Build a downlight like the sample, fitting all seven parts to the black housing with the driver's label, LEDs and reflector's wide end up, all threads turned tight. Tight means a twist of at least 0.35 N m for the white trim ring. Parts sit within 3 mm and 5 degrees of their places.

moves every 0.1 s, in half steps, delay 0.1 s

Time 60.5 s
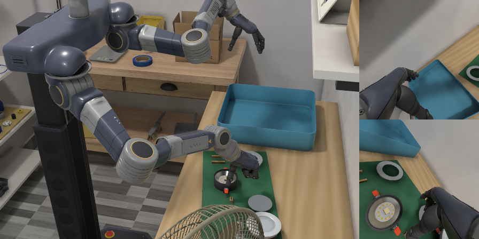C532 R553740530498600499593502537064t515493625i515600625m506544574r490541565l478539558e471671471 L563669644500600500403500523096t515512623i521394624m504394625r487393622l472396602e513641587

R547508449501458497500
R543514452501462497500l500500501
R529520467501472497500
R515522482501482497500
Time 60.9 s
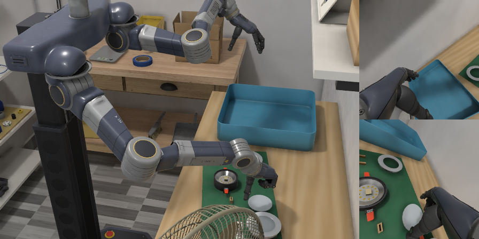C532 R563742519499600500579501562064t515493625i515600625m506544574r490540566l479539559e474672473 L563669644500600500403500523096t515512623i521394624m504394625r487393622l472396602e513641587

R504514492
hold
hold
hold
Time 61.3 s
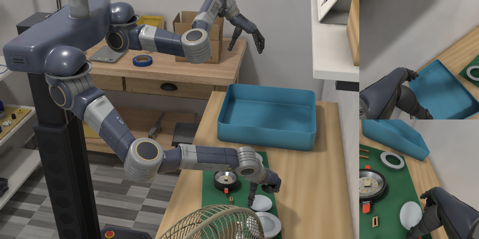C532 R565745518500600500575500566064t515493625i515600625m506544574r490540566l478539559e475675477 L563669644500600500403500523096t515512623i521394624m504394625r487393622l472396602e513641587

hold
R498514501
R498530501500498500500e507510517
R496532501
R498524501t500503500i500498500
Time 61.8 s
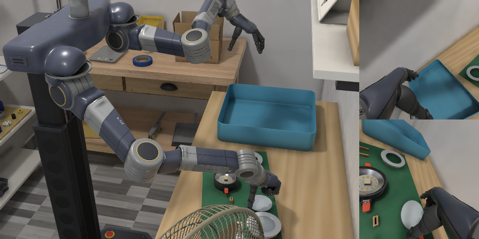C532 R565748518500600500575500566064t515493625i515600625m506544574r490540566l478539559e475676478 L563669644500600500403500523096t515512623i521394624m504394625r487393622l472396602e513641587

R498512501499500498500t500511500i500490500
R497504499i500490500
Rt500509499i500490499
Rt500499500i500500501
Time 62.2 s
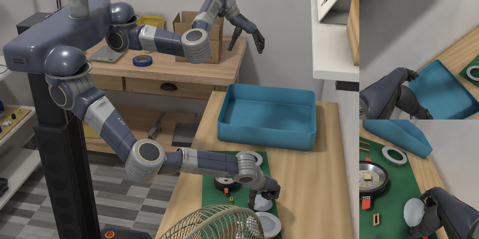C532 R565752518500600500575500567052t515501625i515593626m506544574r490540566l478539559e475678479 L563669644500600500403500523096t515512623i521394624m504394625r487393622l472396602e513641587

Rt500504501i500496501m500500498r500500498l501501498
Rt501509502i501491502m500500497r500500497
Rt500509501m500500497l501501497
Rt500510500i501490500m500500497r500500497
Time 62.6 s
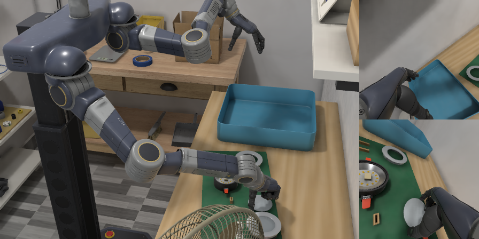C532 R565752517500600500575500567052t515501625i515592626m506544572r490541564l479540558e475678479 L563669644500600500403500523096t515512623i521394624m504394625r487393622l472396602e513641587

Rm500500497r500500497l500500498
Rm500500497r500500497l500500498
R497498503t501510501m500500497r500500497l500500498
hold
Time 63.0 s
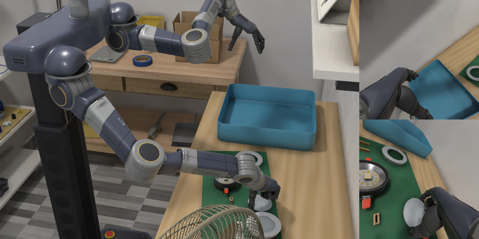C532 R565752517500600500575500567051t515502625i515591626m506544568r490540560l479540555e475678479 L563669644500600500403500523096t515512623i521394624m504394625r487393622l472396602e513641587

R496498501m500500497r500501497l500501498
hold
Rm500500497l500501498
Rm500501498r499501498
R494492502500502500500
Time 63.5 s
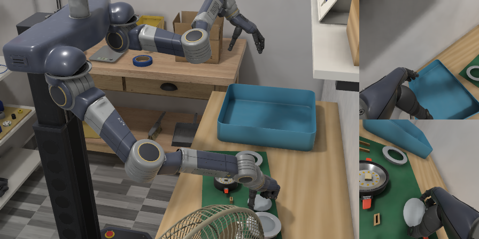C532 R565752518500600500575500567051t515502625i515591626m506544565r490541557l478541552e475678479 L563669644500600500403500523096t515512623i521394624m504394625r487393622l472396602e513641587

R493478504500504500500
R486464515500512500500
R472456530500524500500
R459462543500534500500
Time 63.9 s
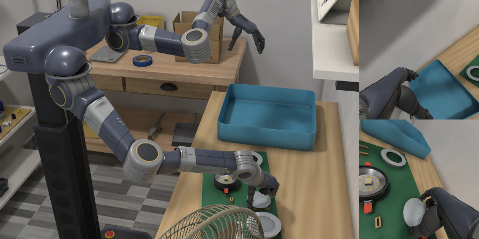C532 R563748519500600500577500563051t515502625i515591626m506545563r490542556l478541551e474676476 L564669644500600500403500523096t515512623i521394624m504394625r487393622l472396602e513641587

R451472549500538500500e489482478
R451478551501538502500e484516495
R450482554501542502500e484540509
R446486560500550500500
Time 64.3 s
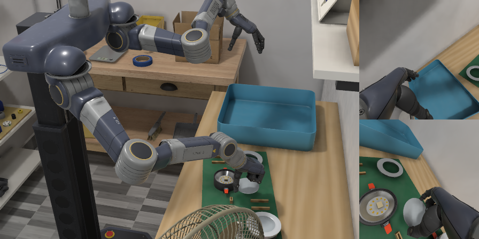C532 R554742529500600500591500541051t515502625i515591626m506545563r490542556l478541551e470673470 L563669644500600500403500523096t515512623i521394624m504394625r487393622l472396602e513641587

R442490563500552500500
R448500559500548500500
R458510547499538498500
R472518530498524501500
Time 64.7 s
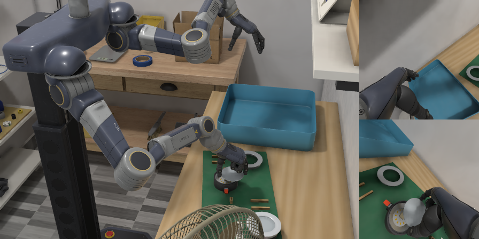C532 R542740542500600500600500506051t515502625i515591626m506545563r490542556l478541551e469683476 L563669644500600500403500523096t515512623i521394624m504394625r487393622l472396602e513641587

R485520513498512501500
R493512504
Re504496501
hold
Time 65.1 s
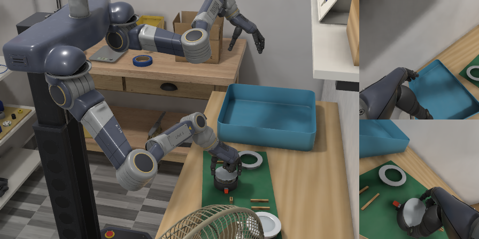C532 R539743546501600499600499494051t515502625i515591626m506545563r490542556l478541551e469688481 L564669644500600500403500523096t515512623i521394624m504394625r487393622l472396602e513641587

hold
hold
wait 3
R499498498
hold
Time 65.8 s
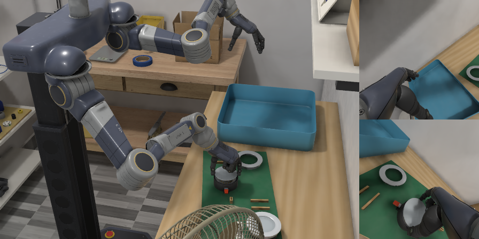C532 R539743546500600499600500494051t515502625i515591626m506545563r490542556l478541551e469687481 L563669644500600500403500523096t515512623i521394624m504394625r487393622l472396602e513641587

R499500498500502500500
hold
hold
R497502499
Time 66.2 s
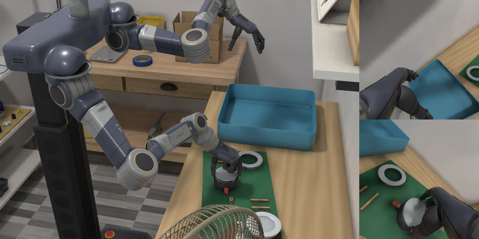C532 R539743546500600499600500493051t515502625i515591626m506545563r490542556l478541551e469687481 L563669644500600500403500523096t515512623i521394624m504394625r487393622l472396602e513641587

R497506497500498500500t501508501i500493501r500501500
R497506497t500503500i500498500
R496504499t500499500i500501500r500499500
Rt500497500i500502500r500499500
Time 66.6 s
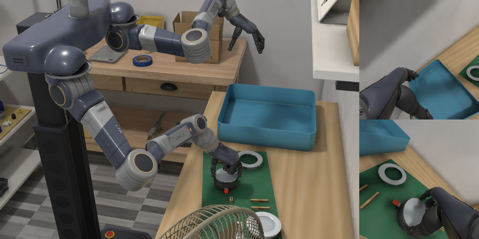C532 R539745545500600499600500494052t515501625i515592626m506545563r490542556l478541551e469687481 L563669644500600500403500523096t515512623i521394624m504394625r487393622l472396602e513641587

Rt500496500i500503500
Rt500496500i500504500
Ri500505500m500499504r500500503l500499501
Rt500498500m500498507r500499504l501498505
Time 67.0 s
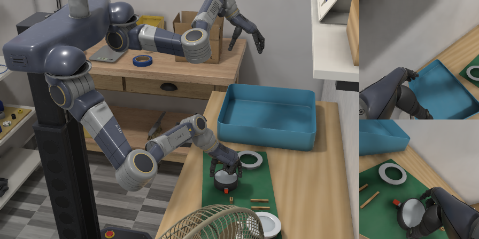C532 R539745546500600499600500494059t515496625i515597626m506545563r490541556l478541551e469688481 L563669644500600500403500523096t515512623i521394624m504394625r487393622l472396602e513641587

Rm500498507r500501505
R498496501m500500506r500499505l500499503
R501486504500498500500t500499500m500501504r500499505l500500502
R508474512500492500500l500500502
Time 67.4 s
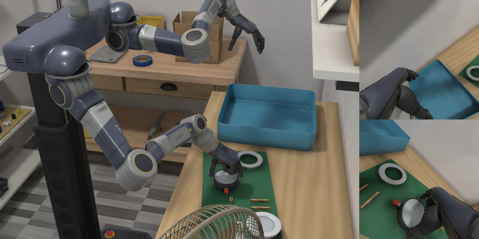C532 R539744546500600499600500494061t515495625i515599626m506543572r490541563l478539556e469687481 L563669644500600500403500523096t515512623i521394624m504394625r487393622l472396602e513641587

R520468529500480500500
R534468548500466500500m500500501r500500501l501500502e541464516
R549474566500454500500e553456529
R557478578500446500500e555456541
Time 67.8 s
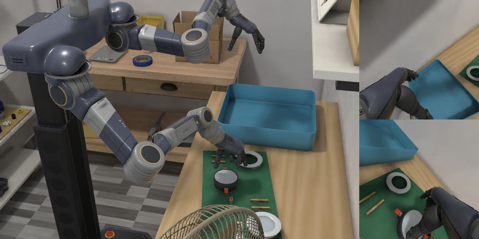C532 R545738553500600499599500514062t515494625i515599626m506544574r490540566l479539559e474683483 L563669644500600500403500523096t515512623i521394624m504394625r487393622l472396602e513641587

R561484583502442499500l500500501e553460554
R559490580502444499500e548466564
R552498569501452497500e536480566
R541504556503462497500e525494563
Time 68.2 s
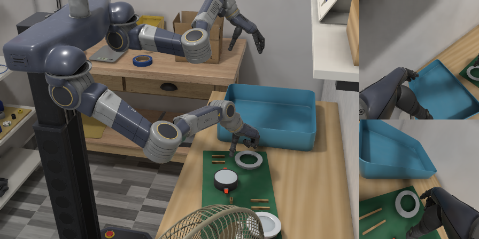C532 R558736571499600499585501553062t515494625i515599626m506544574r490540566l479539560e486674494 L564669644500600500403500523096t515512623i521394624m504394625r487393622l472396602e513641587

R524512536504474499500e513502548
R512516517502486499500
R504512505
hold
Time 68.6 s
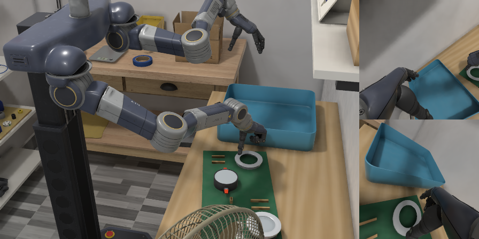C532 R563738578500600500575500566062t515494625i515599626m506544574r490540566l479539560e490673505 L564669644500600500403500523096t515512623i521394624m504394625r487393622l472396602e513641587

R497500499499500498500
hold
hold
hold
hold
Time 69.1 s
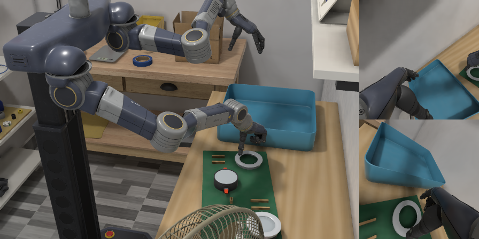C532 R563739578500600500575500566062t515494625i515599626m506544574r490540566l479539560e490673506 L564669644500600500403500523096t515512623i521394624m504394625r487393622l472396602e513641587

R495498497
hold
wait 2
Rt500499499i500502499m500500501
Rt500492497i501510496m499504512r500500506l500500501
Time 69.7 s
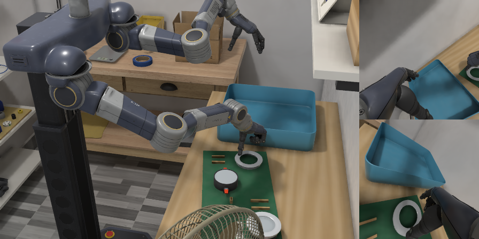C532 R563739578500600500575500566062t515494625i515599626m506544574r490540566l479539560e490673505 L564669644500600500403500523096t515512623i521394624m504394625r487393622l472396602e513641587

Rt498482493i503521490m498527535r498509529l501498513
Rt499475487i505527484m497564537r496544547l497520540
Rt501478485i505517488m499578519r494580534l492562539
Rt500487489i503511491m500555500r499579507l489584508
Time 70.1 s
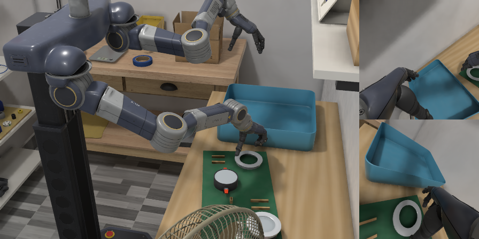C532 R563739578500600500575500566096t514473616i519623613m504587616r486564609l478546591e490673505 L564669644500600500403500523096t515512623i521394624m504394625r487393622l472396602e513641587

Rt500495494m501524494r502542493l493564484
Rt500498497m500510495r503515493l499528481
Rr501507496l501508491
R496504499t500507506i500490508m500493507r501495506l503490510
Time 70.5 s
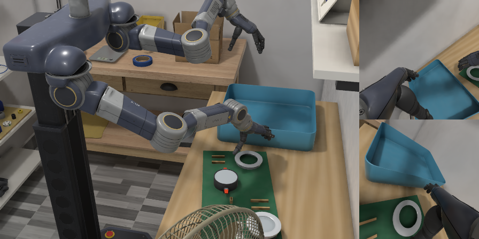C532 R563739578500600500575500566096t515464606i521630607m504628609r487626607l469623586e490673505 L564669644500600500403500523096t515512623i521394624m504394625r487393622l472396602e513641587

R496512499t500512510i500487511m500489510r500490509l502490510
R497520499t500511509i500487510m500488510r500488509l502489510
R497524499t500509506m500494504r500494504
R496528501i500496502m500495503r500496502
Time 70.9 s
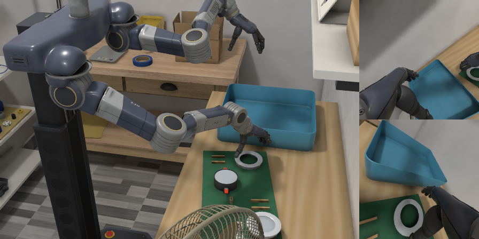C532 R563742578500600500575500566096t515475616i521617618m504618619r488617615l472610598e490675506 L564669644500600500403500523096t515512623i521394624m504394625r487393622l472396602e513641587

R497530499t500503502m500499500
R497530499t500496498i500496502m500498501
R497524499t500494496i500499500
R497518499t500501500
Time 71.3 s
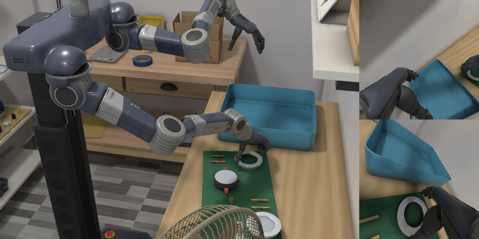C532 R563749578500600500575500566096t515477617i521613620m504615620r488615617l473609599e489678509 L564669644500600500403500523096t515512623i521394624m504394625r487393622l472396602e513641587

R497514499i501500500
R497510499t500507503i500497501m500499500r500495503l499498501
R496504499t500502501i500495504m500493504r500494504l499493505
Rt500510505i500491505m500488504r500489504
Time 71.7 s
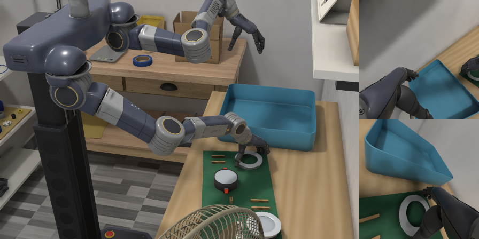C532 R563752578500600500575500566096t515480618i521611620m504614621r488612618l473606601e488679510 L564669644500600500403500523096t515512623i521394624m504394625r487393622l472396602e513641587

Rt500509505i500489504m500489504r500489502l500496502
Rt500510504i500494502m500491501r500492501l500497501
R497498499t500502500i500503499l500501500
Ri500495502m500499501r500495500l500497502
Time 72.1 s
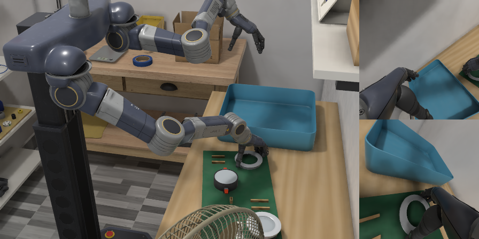C532 R563752578500600500575500566096t515487622i521604624m504602625r488600621l472600604e488680510 L563669644500600500403500523096t515512623i521394624m504394625r487393622l472396602e513641587

Rt500506501i500491502m500498501
Rt500510503i500490503m500497501
Ri499493502
Rt500511503i499493501m500497500
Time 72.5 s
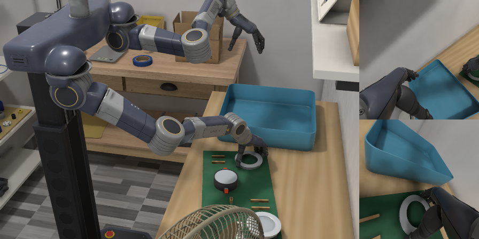C532 R563752578500600500575500566096t515487622i521602625m504601626r488596621l472597606e488680510 L564669644500600500403500523096t515512623i521394624m504394625r487393622l472396602e513641587

R495490497500498500500
R494472494500496500500
R486452482502484499500t500509502i500494501m500498500e500484462
R469440462500466500500t500508502i500495502
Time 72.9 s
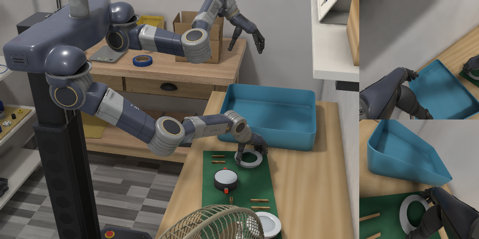C532 R563748577500600500573500568096t515487622i521602625m504601625r488596621l472597606e488679509 L564669644500600500403500523096t515512623i521394624m504394625r487393622l472396602e513641587

R452440442500448500500t499506501i500496501r500498501
R441448427501432502500t499505501m500498500
R434464420501424502500
R434480420500422500500r500499500
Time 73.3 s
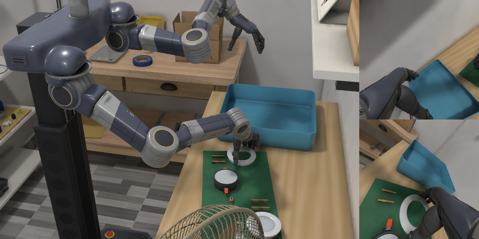C532 R552737564500600500539500592096t515488622i521603625m504602625r487596622l472597606e484677494 L563669644500600500403500524096t515512623i521394624m504394625r487393622l472396602e513641587

R438496425501428502500t499504500e487498473
R445510434501436502500t499503500i499496501e493496483
R459522450501452502500t499502500m501498500e497502497
R474530473501472502500t499507502i499494502m501497500e500506506
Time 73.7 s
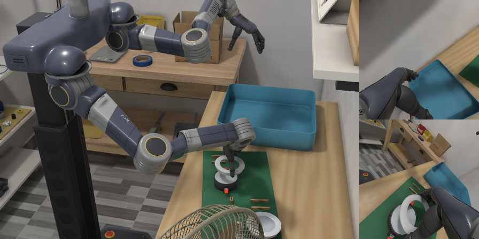C532 R540737549501600501489500599096t515487622i521603625m504601625r487596622l472597606e480678486 L563669644500600500403500523096t515512623i521394624m504394625r487393622l472396602e513641587

R486524488501486502500t499509502i500493502
R492510496t499511503i500493502l500499500
R497502499498500501500m500496500r501498500
Rt499508502m500496501
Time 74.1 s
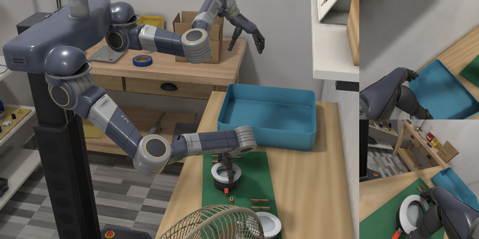C532 R538741546500600501480499598096t514488622i521602625m504602625r487597622l472596607e479679487 L564669644500600500403500523096t515512623i521394624m504394625r487393622l472396602e513641587

R498498501t500507501i499494501m500497500
Rt500506501i499495501m500498500
hold
Rt499504501
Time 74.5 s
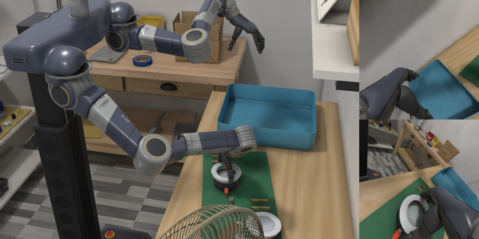C532 R538741546500600500480500598096t515488622i521603625m504602625r488597621l472596606e480679487 L563669644500600500403500523096t515512623i521394624m504394625r487393622l472396602e513641587

Rt499502500i500495501r500499500
R496504499t499501500i500496501m500498500
R496512501499500498500i500497501
R496516501497500499500t499507502i499495502m500498501r500498500
R496514501t499511503i499493502m500497501
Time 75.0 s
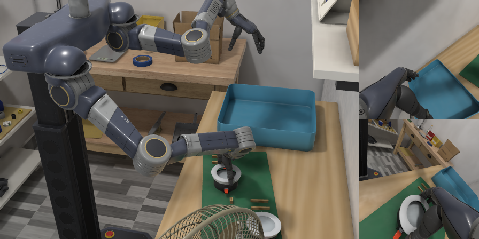C532 R538743547501600500480500598096t515487622i521603625m504601625r488596621l472596606e479680487 L563669644500600500403500523096t515512623i521394624m504394625r487393622l472396602e513641587

R498510501
Rt500515504i500489501m500492500r500498500l500497502
R498500501499514498500m500493500l500496502
R498502501499538498500t500514504i499491501
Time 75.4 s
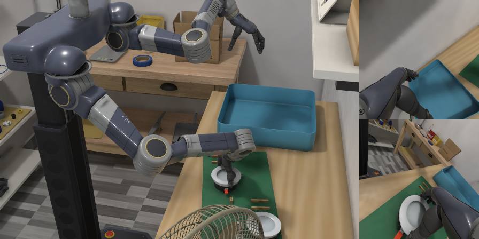C532 R538745547501600499481501598096t514486622i521600625m504599626r487595621l472595607e479681488 L563669644500600500403500523096t515512623i521394624m504394625r487393622l472396602e513641587

R497502499500562500500t501514504i499493501m500495500r500497501
R497502499502580499500t503516505i499493501e450522455
R496504499502590499500
R496504499503588501500t504517505i499492501r501499500e446538482
